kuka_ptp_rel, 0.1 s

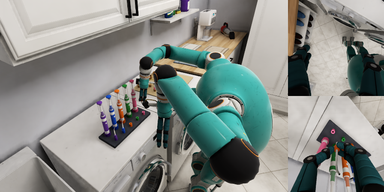R joints 99 45 -65 107 -94 94 153, 453 -40 164, 19 3 -98, -35 94 -4, 5, tips 0 -12 146, 12 9 147, -12 10 147. L joints 69 112 -19 136 -50 100 -34, 246 312 277, 0 1 -100, 0 -100 -1, 126, tips 0 75 145, 12 -74 147, -12 -74 147. Torso joints 466. Base. Camera 161 804 772, 26 -79 -55, -96 -26 -7

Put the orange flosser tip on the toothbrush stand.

R: PTP_REL {A1 0.53, A2 -3.84, A3 -1.01, A4 -4.72, A5 -1.25, A6 -0.73, A7 -0.93}
R: GRIP(0.0)
